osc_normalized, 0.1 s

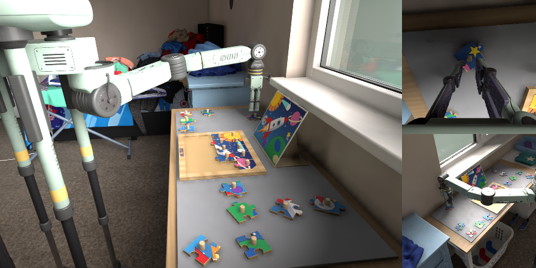R 827 313 69, 0 0 -100, -8 -100 0, 26. Base. Camera 472 -826 452, 9 91 -41, 99 -11 -3

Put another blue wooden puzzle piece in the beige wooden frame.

[0.021, -0.002, -0.028, 0.000, 0.000, 0.000, 0.56, 0.000, 0.000, 0.000]
